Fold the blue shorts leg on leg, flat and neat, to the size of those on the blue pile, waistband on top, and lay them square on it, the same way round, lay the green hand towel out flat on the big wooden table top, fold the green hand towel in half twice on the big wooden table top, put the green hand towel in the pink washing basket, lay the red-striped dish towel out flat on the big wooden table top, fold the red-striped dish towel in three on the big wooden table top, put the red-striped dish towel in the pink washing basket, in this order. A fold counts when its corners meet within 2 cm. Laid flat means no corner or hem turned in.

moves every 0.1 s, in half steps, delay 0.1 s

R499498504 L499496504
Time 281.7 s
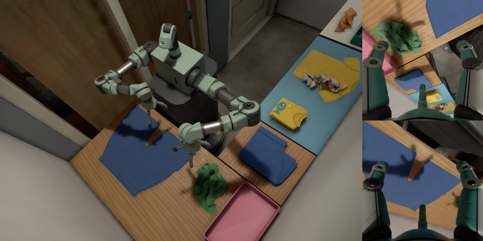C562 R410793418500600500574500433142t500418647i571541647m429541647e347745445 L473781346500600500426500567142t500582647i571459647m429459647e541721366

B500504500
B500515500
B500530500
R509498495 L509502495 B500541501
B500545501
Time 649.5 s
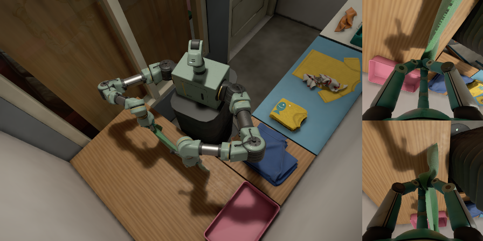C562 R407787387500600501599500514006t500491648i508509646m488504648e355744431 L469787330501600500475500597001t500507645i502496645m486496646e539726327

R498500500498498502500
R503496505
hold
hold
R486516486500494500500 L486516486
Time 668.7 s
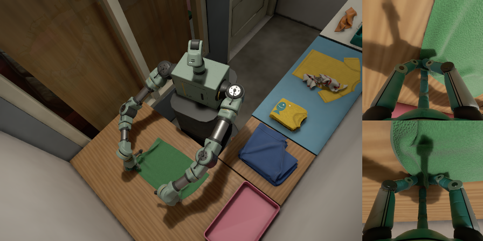C562 R363852348489599491521493403024t500481647i518511646m483509647e367794424 L434849293500600499476501597001t500507645i502496645m485497646e490770333

R512506500t500505500i497498500m505497500
R512506500t500505500i497498501m505497500
R512506500t500505500i497498500m505497499
R512506500t500505500i497498500m505497499
Rt500501500i496497500m506497499
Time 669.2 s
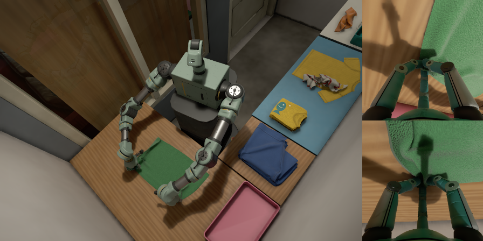C562 R364852348489599490521493402012t500487647i514509646m489506647e368794424 L434849293500600499476501597001t500507645i502496645m485497646e490770334

hold
R508506501t500499499i496497500m506496499
R506506503i500499500m506496499
Rm507496499
Rt500506498i493496496m510495494
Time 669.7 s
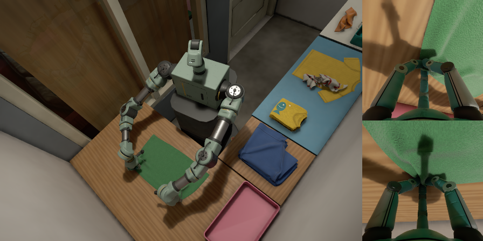C562 R365852347489599490521493403009t500486646i512507647m492504649e368794424 L435850293500600499476501597001t500507645i502496645m485497646e490770334

Rt500516492i480489487m522488483
Rt500525485i470483477m532482471
Rt500526483i468482474m533481468
Ri470482475
hold
R503500505 L503496505
R505494505502496500500 L505492505500498502500
R507486507502494500500 L507484505497494504500
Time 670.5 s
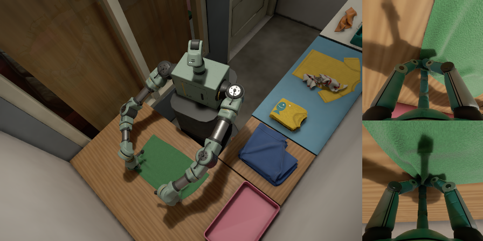C562 R365852347489599491521493403004t500489645i509506645m494503647e368794424 L434849293500600499475501597001t500507645i502496645m485497646e490770333

R511472510502488498500 L513474508495492505500
R514458513500486498500 L514466513493488507500
R518446515500482498500 L520458515490486509500
R521442518502480500500 L521454518490486511500
R521442520502484500500 L523450520490488509500
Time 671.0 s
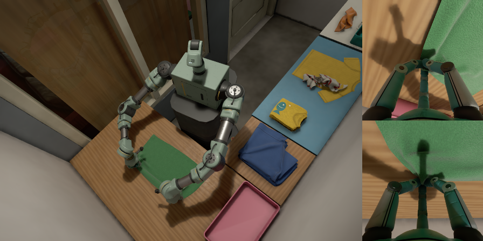C562 R368845349491599490531493405004t500489645i509506645m494503647e366791425 L436844295495600494468504595001t500507645i502496645m485497646e499765328

R523444522500488500500 L523448522495490507500
R522444524 L524446524497494504500
R522444528 L526444527498498502500
R526446529 L527446531
R527450533500500500500 L529450531498500502500
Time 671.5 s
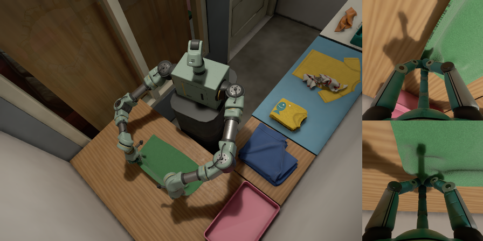C562 R372832355492599490537494407003t500489645i509506645m494503647e360783429 L442831300492599490463507593001t500507645i502496645m486497646e513755324

R531456536 L533458534
R532462540498500502500 L536464537
R538468541 L540468541500500502500
R539474545 L541474545e543492495
R541482547500500502500 L541482547498500502500
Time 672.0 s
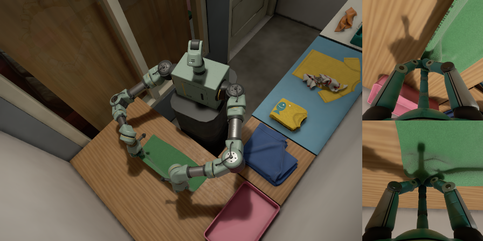C562 R380825363491599488537492407003t500489645i509506645m494503647e356778433 L449824308490599488463507593001t500507645i502496645m486497646e523749322

R538490549500500502500 L541490547
R540500549498500502500e495508519 L541500547498500502500
R538504549 L538506549
R539512547 L538512549
R537516545500500500500 L535516546
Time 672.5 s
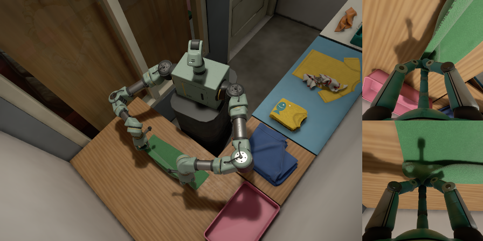C562 R388825373489599487537492408003t500489645i509506645m493503647e355777438 L457824318489599487463508592001t500507645i502496645m486497646e532749322

R532520540 L532522540500500500500
R527522533 L527524533
R520520526 L520520524
R513516516 L513514516
R507508509 L509508510
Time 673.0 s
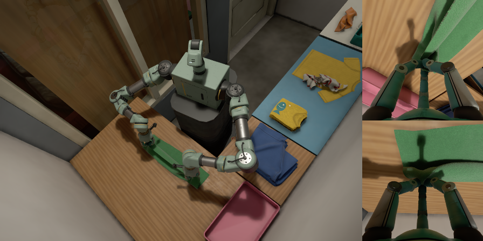C562 R393829380489599487537492408003t500489645i509506645m493503647e354780441 L463829325489599487463508592001t500507645i502496645m486497646e536752322

R503502505
hold
hold
hold
hold
hold
R500498502
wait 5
R497492495 L496492497
R492486488 L490486488
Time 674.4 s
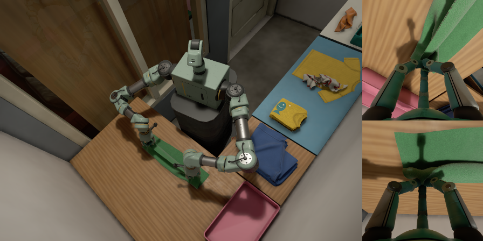C562 R393830381490599487537492408003t500489645i509506645m493503647e354780441 L463830325489599487463508592001t500507645i502496645m486497646e536752322

R482478477 L480480476
R475474467498500502500 L473478467498500502500
R467474456 L466480460
R464480451e508502477 L461482453
R458490446 L458490446
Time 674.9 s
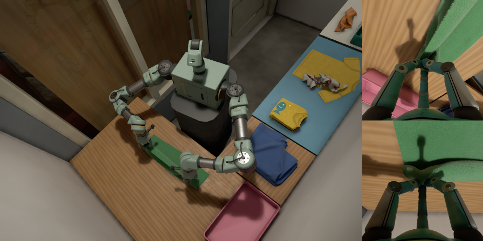C562 R389827375489598486537491408003t500489645i509506645m493503647e354778439 L459826320489598486463508592001t500507645i502496645m486497646e533751322

R456500446 L454500446
R457508444 L455510444
R456514446 L456516446
R458520446 L458520448
R462526451 L462526451
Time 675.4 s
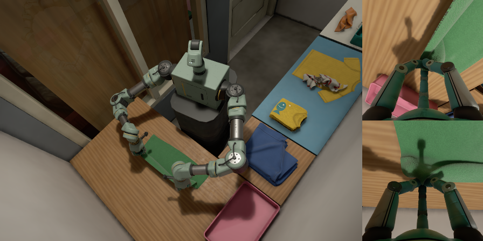C562 R378828361489599487537492408003t500489645i509506645m493503647e358781433 L448828306489598486463508592001t500507645i502496645m486497646e521753322

R463534453 L463532453
R465540456 L465540456
R467546458 L467546458
R468548460e534540469 L468550460
R470552462 L470552460
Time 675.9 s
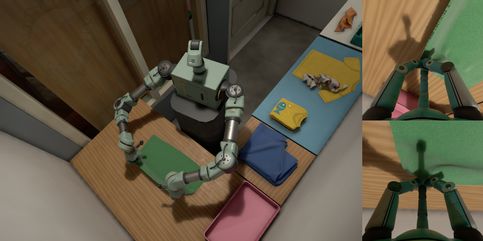C562 R370836351489599487537492408003t500489645i509506645m494503647e363787427 L439836296489598487463508592001t500507645i502496645m486497646e510760325

R472552463 L471552465
R475550469 L475548469
R480544474 L480544474
R485534481 L485534481
R490524486 L492526488
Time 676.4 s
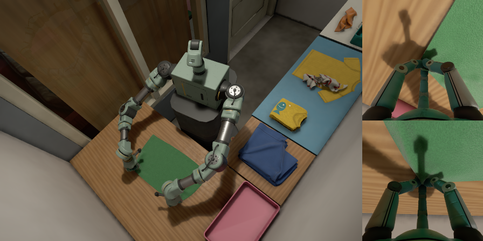C562 R364848343489599487537492408003t500489645i509506645m494503647e369793422 L433848288489598487463508592001t500507645i502496645m485497646e499769329

R497512493 L497512493
hold
hold
hold
hold
R500496502m532482470
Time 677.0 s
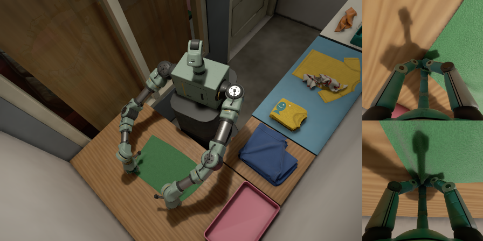C562 R363851342489598486537491408003t500489645i509506645m494503647e370794421 L432850287489598486463509592001t500507645i502496645m485497646e497771330

R497496504t500515490i480488484m522488480 L504496499t500486490i482513483m525510483
Rt500494498i502500497m498502495 L506496499t500509499i507499497m504497496
R497494506t500477501i520511501m478513499 L508496499t500522501i527487501m486487500
Rt500474502i524513502m474516500 L508496499t500529502i530484502m482484501
R497494506t500478502i523513503m475515502 L508494499t500527502i528484503m481485502
R499494506t500492501i511506501m488507501 L506494499t500513501i513493501m490493501
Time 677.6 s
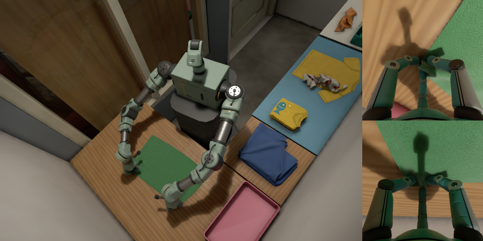C562 R362850342489598486537491408046t500467646i526515646m474514646e369794422 L433850286489598486463509592044t500530646i525486646m473485646e497771330

R497494506i503502500m497502500 L508494499t500503500i504498500m497498500
R497496506 L508496499m500501500
R497496506t500501500 L508494499
L506496499
R499494506 L506494499i499500500
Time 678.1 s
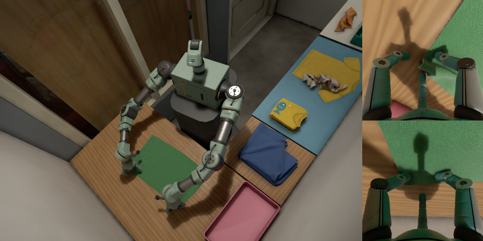C562 R361850343489598486537491408059t500463647i533519646m468519646e368793422 L434850285489598486463509592059t500537646i533481646m468481647e498771330

R499494506 L508496499
R497494506 L508496501
R497496506 L508496499
L506494499
R499496504 L506494501
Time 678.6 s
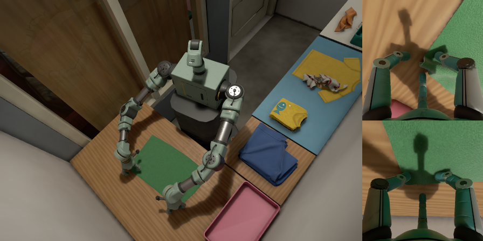C562 R360850344489598486537491408059t500463647i533519646m468519646e368793423 L435850284489598486463509592058t500537646i532481646m468481647e499771329

hold
R502494502
hold
hold
hold
